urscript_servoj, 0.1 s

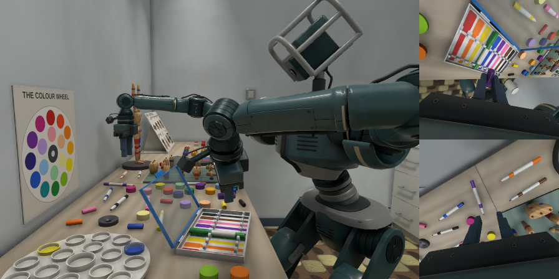R joints 107 57 -107 56 99 -94 36, 525 -510 129, -1 0 -100, -61 -79 0, 34. L joints 107 42 -106 101 -48 73 33, 402 95 127, -31 -43 -85, -21 -84 50, 14. Torso joints 273. Base. Camera 707 622 331, -44 -89 -13, -90 44 1
servoj([1.8710, 1.0012, -1.8597, 0.9837, 1.7265, -1.6376, 0.6211]) # right
rq_move(177) # right
servoj([1.8669, 0.7391, -1.8472, 1.7662, -0.8302, 1.2791, 0.5717]) # left
rq_move(224) # left
set_torso([0.273])
set_base([0.000, 0.000, 0.0000])

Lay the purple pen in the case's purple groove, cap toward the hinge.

servoj([1.8755, 1.0090, -1.8591, 0.9961, 1.7243, -1.6372, 0.6265]) # right
servoj([1.8700, 0.7411, -1.8470, 1.7728, -0.8316, 1.2780, 0.5758]) # left
rq_move(255) # left
set_base([0.017, -0.007, 0.0485])
